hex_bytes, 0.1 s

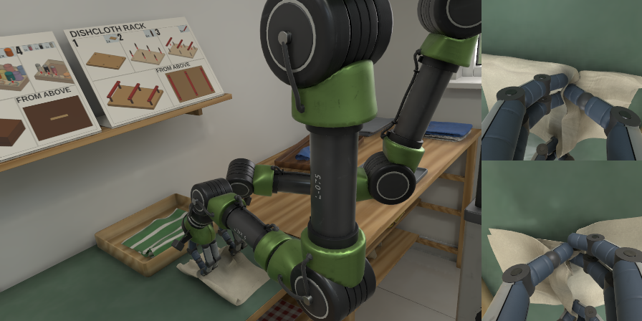R -94 586 899, 0 100 0, 72 0 -69, 0, tips 0 4 143, 12 15 144, -12 13 147. L -161 585 810, 0 100 0, -74 0 67, 0, tips 0 11 142, 12 -2 144, -12 -1 145. Base. Camera 635, -4 35 94, 99 12 0

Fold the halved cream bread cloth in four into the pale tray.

7FA8077DF800800800FFF8008008008008008008008008008008037DF800800800FFF800800800800800800800800800800800800
